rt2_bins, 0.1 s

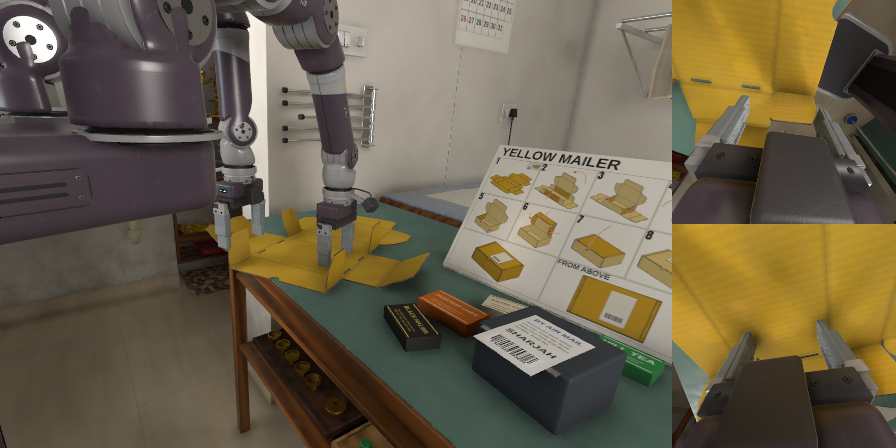R 492 -54 15, 0 0 -100, 98 20 0, 88. L 341 89 57, 0 0 -100, -98 -22 0, 94. Base. Camera -98 -565 328, 72 63 -30, 67 -75 4

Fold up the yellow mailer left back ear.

0 128 128 128 128 128 128 12 128 128 125 128 128 128 1 128 128 128
